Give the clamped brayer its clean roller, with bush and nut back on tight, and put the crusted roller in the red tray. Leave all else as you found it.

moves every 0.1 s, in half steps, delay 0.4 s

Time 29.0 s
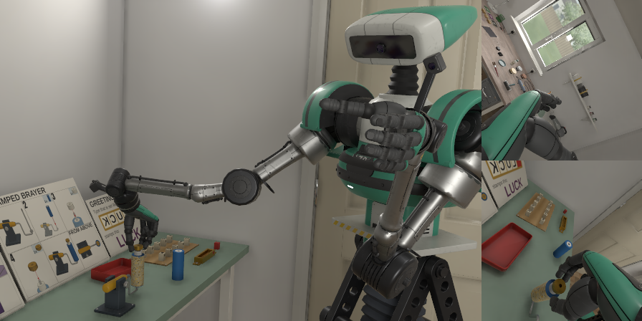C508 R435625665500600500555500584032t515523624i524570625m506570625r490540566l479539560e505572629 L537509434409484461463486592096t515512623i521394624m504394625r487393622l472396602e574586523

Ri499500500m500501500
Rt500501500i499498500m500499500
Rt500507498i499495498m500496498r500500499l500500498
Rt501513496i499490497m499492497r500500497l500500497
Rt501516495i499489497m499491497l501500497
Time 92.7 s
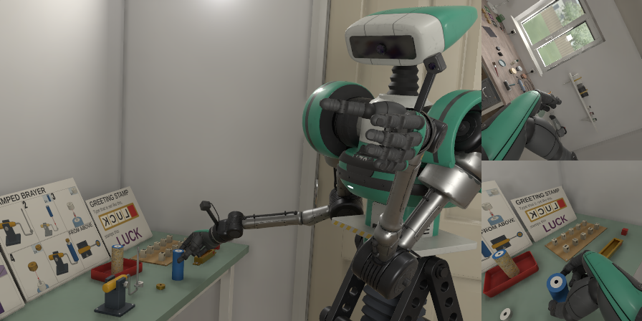C508 R461643701431571486479500598027t515518624i515576626m507543574r490540566l479539559e579589664 L537509434409484461463486592096t515512623i521394624m504394625r487393622l472396602e573586523

Ri500495499
Rt501510498i502489497m500500498r500500499l500500498
Rt501516496i502483494m500500497r500500497
R500486500t502519495i503483494m500500497l501500497
R500462500t501520495i503482494m500500497r500500497
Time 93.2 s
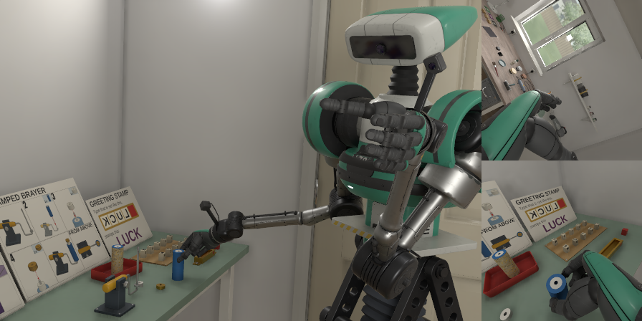C508 R461643701431571486479500598019t515522625i515568626m507543574r490540566l479539559e579589664 L537509434409484461463486592096t515512623i521394624m504394625r487393622l472396602e573586523

R495442493m500500497r500500497l501501498
R484432478500498500500m500500497l501501498
R473428461500494500500m500500497r500500497l500500498e494490522
R464424451500494500500m500500497l500500498e484492521
R459426442500494500500m500500497r500501497l500500498e474496516
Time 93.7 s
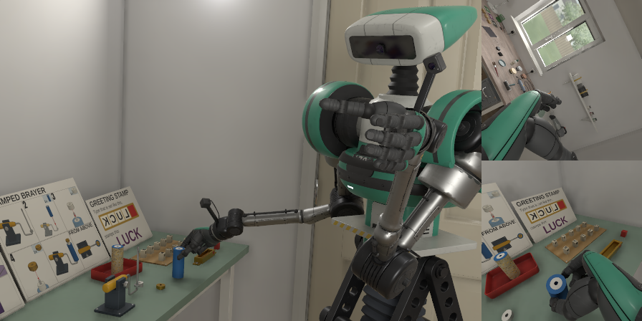C508 R461639701431571486480500598017t515523624i515566625m507543570r490540563l479539557e580588665 L537509434409484461463486592096t515512623i521394624m504394625r487393622l472396602e573586523

R456428438500492500500
R454432433500490500500m500501498l500501498
R452436431498490500500m500501498r499501498
R452444431498492500500e445506503
R450454429500492502500e442504501
